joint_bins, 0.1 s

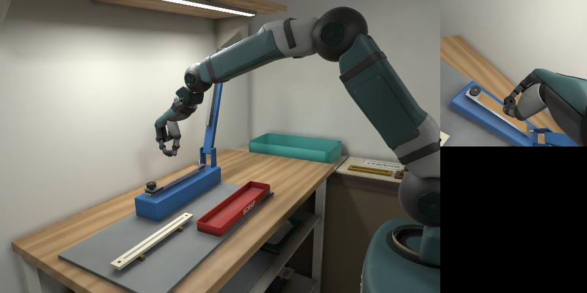R joints 3 27 82 34 0, 706 -21 188, 0 0 -100, 100 -5 0, 10, tips 15 29 124, 15 65 125, 7 45 63. Torso joints 486. Base. Camera 100 649 435, 52 -81 -26, -85 -53 -4

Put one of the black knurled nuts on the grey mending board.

121 129 131 125 128 0 128 128 128 128 128 128 128 128 128 128 128 128 128
